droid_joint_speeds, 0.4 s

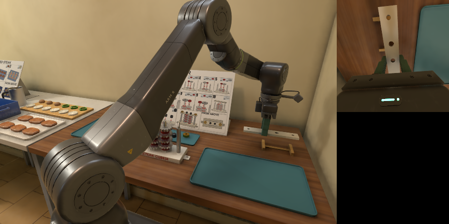R joints 24 58 50 0 72 -116, 643 -330 82, 0 0 -100, -100 -3 0, 36. Torso joints 414. Base. Camera -153 -271 443, 85 37 -37, 40 -92 -1

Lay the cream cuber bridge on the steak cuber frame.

[-0.24, -0.45, 0.69, 0.00, -0.25, 0.26, 0.78, 0.000, 0.000, 0.000, 0.000]
